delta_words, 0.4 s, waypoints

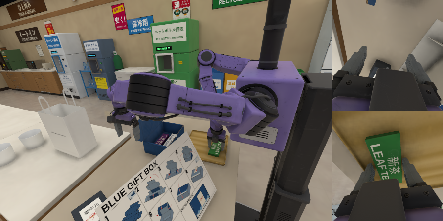R 248 612 739, 8 99 15, -88 0 47, 67. L -212 395 601, 0 100 0, 90 0 -45, 94. Base. Camera 637, -4 43 90, 100 9 0

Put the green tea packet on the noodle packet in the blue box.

R right 0 tipaway 0 close 6 L right 0 B500500500
